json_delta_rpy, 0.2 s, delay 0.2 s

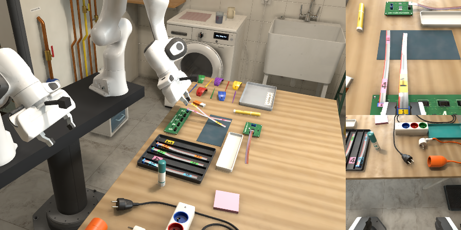R 470 -360 208, 62 11 -78, 17 -99 0, 80. L 572 236 91, 63 12 -77, 19 -98 0, 16. Camera 1141 -875 747, -43 75 -51, 86 52 4

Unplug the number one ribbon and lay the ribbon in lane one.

{"left": {"position": {"x": 11.6, "y": -6.2, "z": 43.4}, "grip": 0.00}}
